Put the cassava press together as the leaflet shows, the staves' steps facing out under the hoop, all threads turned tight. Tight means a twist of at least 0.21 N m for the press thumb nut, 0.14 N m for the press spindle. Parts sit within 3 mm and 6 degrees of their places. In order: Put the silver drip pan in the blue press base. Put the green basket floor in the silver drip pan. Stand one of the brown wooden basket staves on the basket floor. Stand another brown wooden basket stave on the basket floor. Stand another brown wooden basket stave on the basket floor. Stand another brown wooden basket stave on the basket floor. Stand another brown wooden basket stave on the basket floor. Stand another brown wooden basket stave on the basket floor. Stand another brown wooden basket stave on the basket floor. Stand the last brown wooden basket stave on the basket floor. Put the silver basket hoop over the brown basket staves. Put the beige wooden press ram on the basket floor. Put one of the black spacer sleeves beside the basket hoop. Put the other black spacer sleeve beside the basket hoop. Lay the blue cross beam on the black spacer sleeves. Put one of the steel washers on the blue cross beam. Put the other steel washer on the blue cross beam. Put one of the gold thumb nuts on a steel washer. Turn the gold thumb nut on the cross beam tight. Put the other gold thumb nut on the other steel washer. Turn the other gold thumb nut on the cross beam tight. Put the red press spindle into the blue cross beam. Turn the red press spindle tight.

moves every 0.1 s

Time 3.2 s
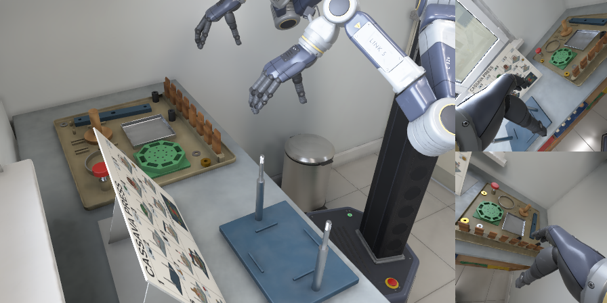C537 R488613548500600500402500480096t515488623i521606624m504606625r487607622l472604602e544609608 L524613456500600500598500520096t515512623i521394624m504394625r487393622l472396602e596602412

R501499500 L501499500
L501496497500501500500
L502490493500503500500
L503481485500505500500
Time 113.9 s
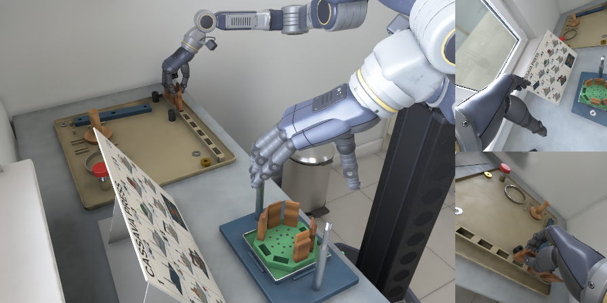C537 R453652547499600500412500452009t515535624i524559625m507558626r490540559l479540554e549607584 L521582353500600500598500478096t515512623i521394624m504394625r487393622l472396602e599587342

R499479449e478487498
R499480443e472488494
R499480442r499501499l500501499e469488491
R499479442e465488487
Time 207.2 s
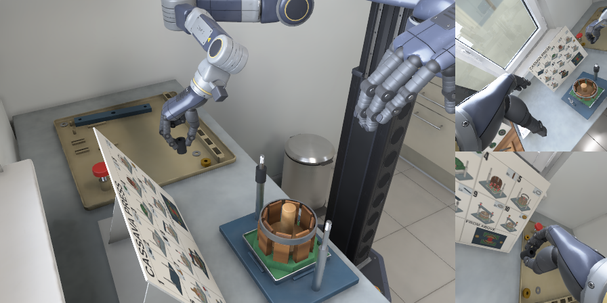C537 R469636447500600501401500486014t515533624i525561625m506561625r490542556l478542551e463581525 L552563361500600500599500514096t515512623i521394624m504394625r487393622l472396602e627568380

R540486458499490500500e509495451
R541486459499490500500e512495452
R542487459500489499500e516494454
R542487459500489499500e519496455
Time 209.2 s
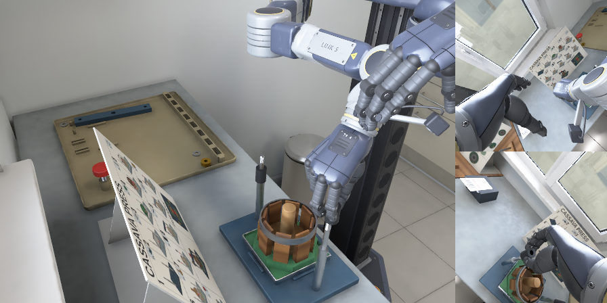C537 R540619376500600501427501431014t515532624i524561625m506561625r490543556l478542551e517574461 L552563361500600500599500514096t515512623i521394624m504394625r487393622l472396602e627567380

hold
hold
hold
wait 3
R499498503
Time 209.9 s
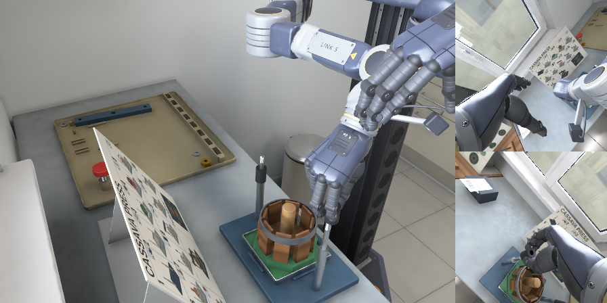C537 R540619376500600500427500431014t515532624i524561625m506561625r490543556l478542551e516574461 L552563361500600500599500514096t515512623i521394624m504394625r487393622l472396602e627567380

hold
R500499503
hold
hold
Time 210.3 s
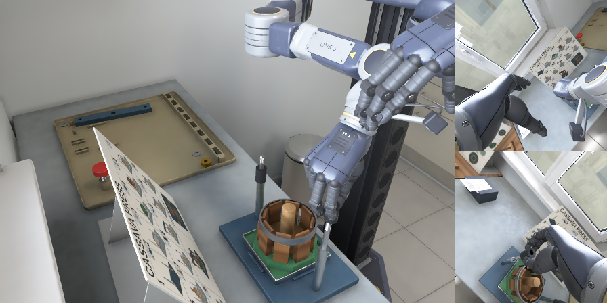C537 R540619377500600500427500431014t515532624i524561625m506561625r490543556l478542551e516574461 L552563361500600500599500514096t515512623i521394624m504394625r487393622l472396602e627567380

R500500502500500501500
R500502502499500502500
R501503503499500502500
R500504503499500502500t500519493i497488496
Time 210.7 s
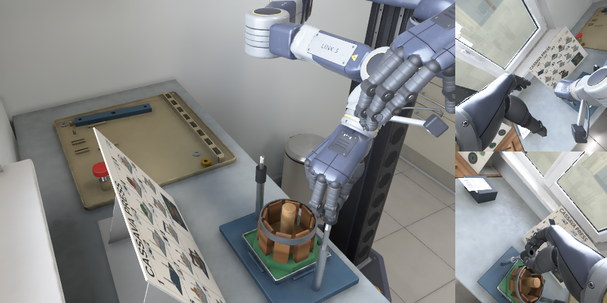C537 R540620377498600499427498431014t515532624i524561625m506561625r490543556l478542551e516574461 L552563361500600500599500514096t515512623i521394624m504394625r487393622l472396602e627567380

R500505502
R500506502
hold
R500501502
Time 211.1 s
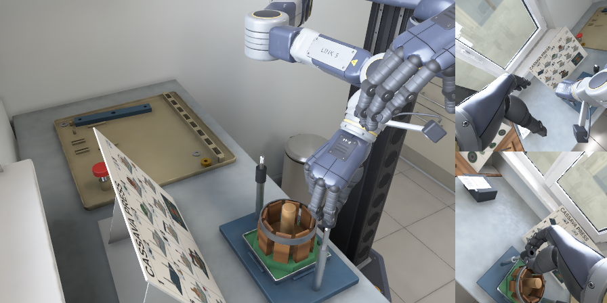C537 R540622377497600499427497431014t514532624i524561625m506561625r490543556l478542551e516575461 L552563361500600500599500514096t515512623i521394624m504394625r487393622l472396602e627567380

hold
hold
hold
R500505502
R500513502
